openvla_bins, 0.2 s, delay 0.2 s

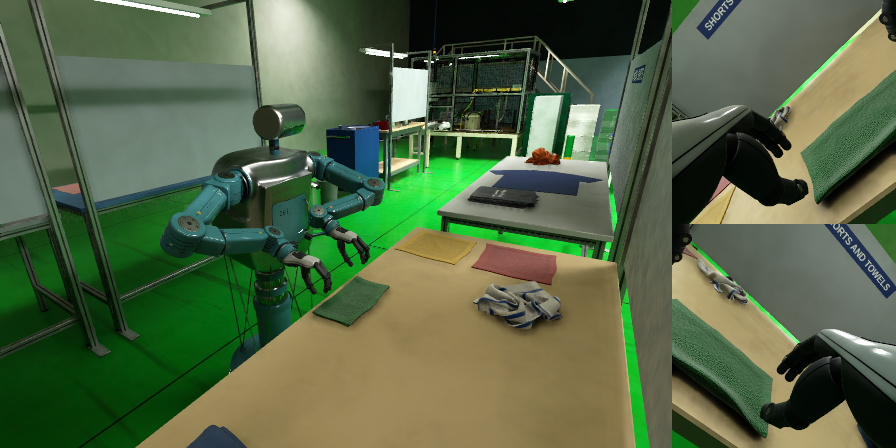R -48 197 1104, 39 92 7, 72 -26 -64, 43, tips 15 18 124, 21 76 125, 4 76 125. L 73 131 1264, 38 92 7, -73 25 64, 43, tips 15 -18 124, 21 -76 125, 4 -76 125. Base. Camera 1435, -3 -94 -34

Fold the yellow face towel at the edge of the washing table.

151 124 129 135 123 140 115 128 128 128 128 128 128 128 128 128 153 122 133 136 124 138 114 128 128 128 128 128 128 128 128 128 128 128 128
